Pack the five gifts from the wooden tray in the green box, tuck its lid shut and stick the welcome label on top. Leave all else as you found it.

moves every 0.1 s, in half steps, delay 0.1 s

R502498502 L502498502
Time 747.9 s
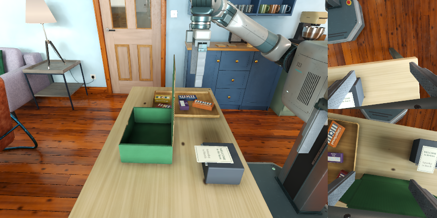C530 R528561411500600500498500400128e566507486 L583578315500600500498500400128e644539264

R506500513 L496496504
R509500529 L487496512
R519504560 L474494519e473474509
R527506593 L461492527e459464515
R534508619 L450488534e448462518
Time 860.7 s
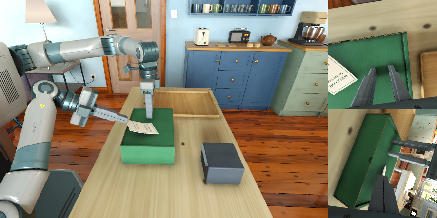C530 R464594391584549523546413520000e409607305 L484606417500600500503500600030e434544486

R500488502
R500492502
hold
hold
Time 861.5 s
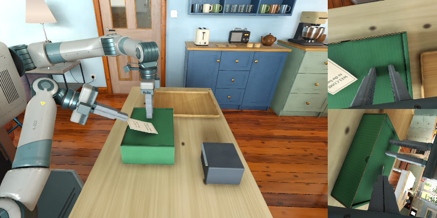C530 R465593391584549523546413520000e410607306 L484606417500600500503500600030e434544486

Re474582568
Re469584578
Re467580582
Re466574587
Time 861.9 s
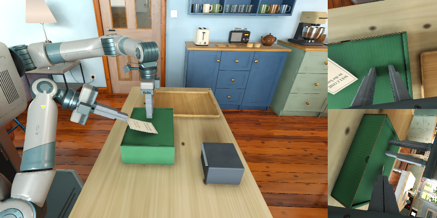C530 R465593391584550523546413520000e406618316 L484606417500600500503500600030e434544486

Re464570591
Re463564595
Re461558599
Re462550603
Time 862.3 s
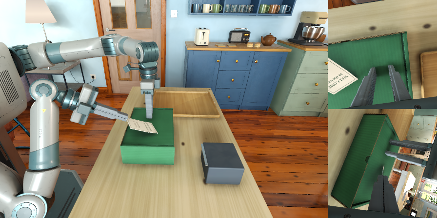C530 R465593391584550524546413520000e401630330 L484606417500600500503500600030e434544486

Re462544603 L498500502
R500492502e478524583 L508482501
R504482504e496502555 L520460500
R513472509498506500500 L533436492
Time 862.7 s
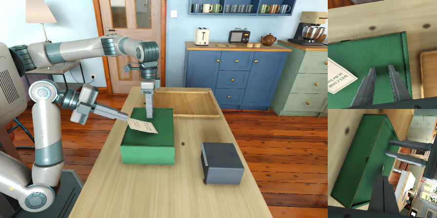C530 R465592392584549523546413520000e395637347 L485605417500600500503500600030e434544486

R520464516500510500500 L542426483
R530468531500522500500 L545434473
R540476546500532500500 L544452465
R545488555500542500500 L541472457
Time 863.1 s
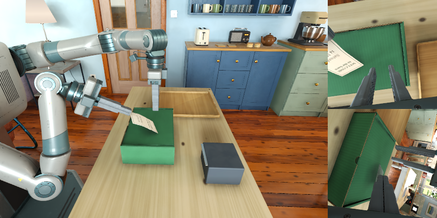C530 R469587395585550517547414517000e399633354 L492594415499600500503501600030e434539478

R545494559500546500500e520462580 L539484453
R541500558500546498500e513464577 L531494452
R535506554500544498500e508468572 L522504451
R519520540500532498500 L509516457
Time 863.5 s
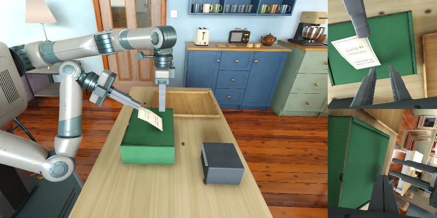C530 R477587405586550492551414503000e403625370 L498592406499600500503501600030e434537461

R499534524500518498500 L498526462
R485546508 L487534471
R478550501e461542497 L481538476
R482546500500500502500e462540498 L480538486
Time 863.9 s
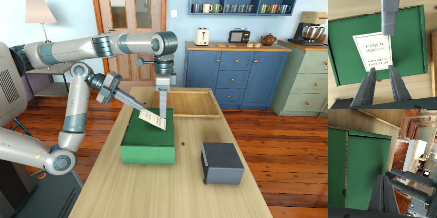C530 R477593408586550485550413499000e401627373 L498596401500600500503500600030e434539457

R486540500 L483534492
R490532501 L488532497
R492526499500500502500 L492532499
L496532498e504516496
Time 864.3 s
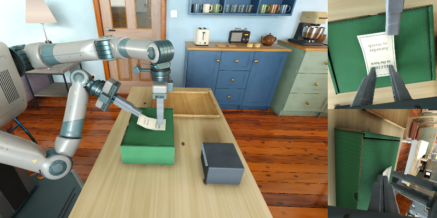C530 R475600408585550485551414499000e395632373 L496602400500600500503500600030e435542459

R496506498 L496528500
L496518500
L496514500
hold
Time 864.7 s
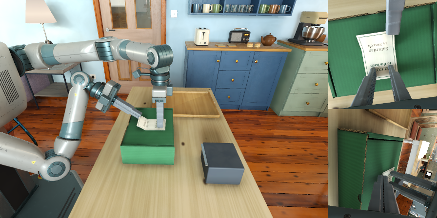C530 R475601408585551485551414499000e394634373 L496605400500600500503500600030e435544460

R498498498
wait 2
L496498500
L490482499
R496498498 L470474500
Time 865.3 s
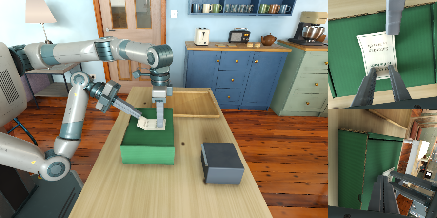C530 R475601408585551485551414499000e394634373 L496605400500600500503500600030e435544460

R494496499 L450470500
R492496499 L444484501
L452500502
L470506500
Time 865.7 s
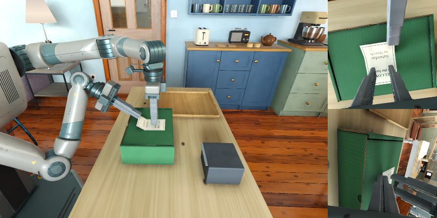C530 R474601408585551485551414499000e394634373 L489602400500600500503500600030e435542465

hold
L492500499
R496498498
hold
hold
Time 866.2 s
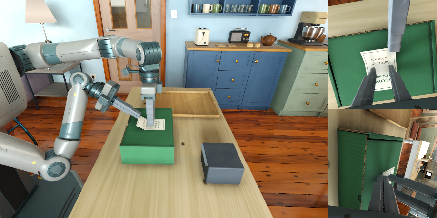C530 R474601408585551486551414499000e394634373 L486603400500600500503500600030e435543468

hold
hold
L498498498
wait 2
L494508497
L492518497502498500500
L492524497
R496498500500500500516 L494520499
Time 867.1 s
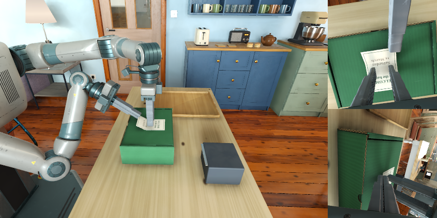C530 R474601408585551486551414499000e394634373 L486604400500600500503500600030e436543468

Le500504498
hold
L498510498
R496496500
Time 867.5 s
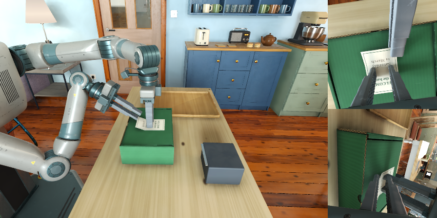C530 R474601408585551485551414499016e394634372 L485605400500600500502500600030e436543468

R488492501500494500500
R478486499500488502500
R470478481502478502500e505506471
R467472458504470504505e508508451
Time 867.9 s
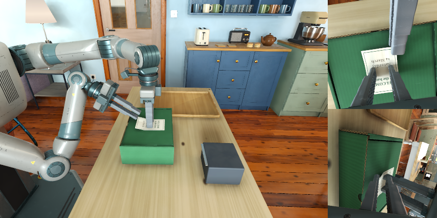C530 R473600409585551488551414500016e393634372 L485605400500600500502500600030e435543468

R474472420507466505500e511510426
R484472397507464507505e512506416
R494478400505472507500e513502424 L496504498
R501482419503482508500e513496442 L496498498
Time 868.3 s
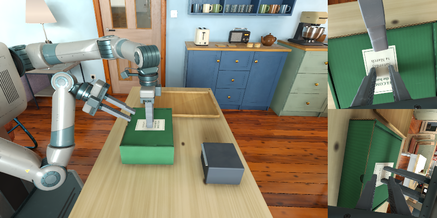C530 R468596399584553504553416507026e395636363 L485605400500600500502500600030e435543468

R505484439503490506500e525484425 L496492498
R504486447503492506500e540464376 L494486499
R503486443502494504505e541458356 L494480499
R511482422501498508500e540444348 L476476499
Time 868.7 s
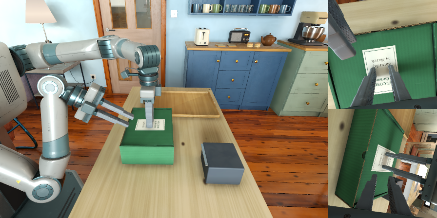C530 R469593386581556514555417511031e401632343 L485605399500600500502500600030e435542468

R524474398499502512506e539430350 L452478502
R536466377498506514500e535416349 L444492505
R543462366498510516503e526414360 L450508504
R540464376498510516500e515418371 L468524502
